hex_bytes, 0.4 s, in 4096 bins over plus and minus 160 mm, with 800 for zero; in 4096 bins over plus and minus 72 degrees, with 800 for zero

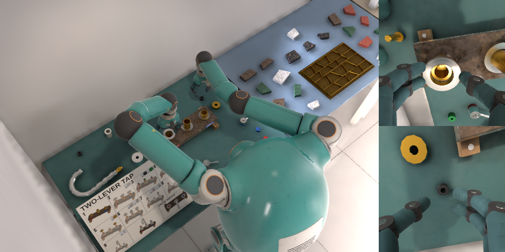R 75 1483 1115, 1 100 1, -90 1 -44, 31, tips 0 -25 145, 12 23 147, -12 23 147. L -78 1434 852, -2 100 -1, 90 2 44, 46, tips 0 33 145, 12 -30 147, -12 -31 147. Base. Camera 1545, 1 85 53, 100 -1 0

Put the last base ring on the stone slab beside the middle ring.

800800800800800800BFE8008008008008008008008008007E9800895800800800C13800800800800800800800800800800800800
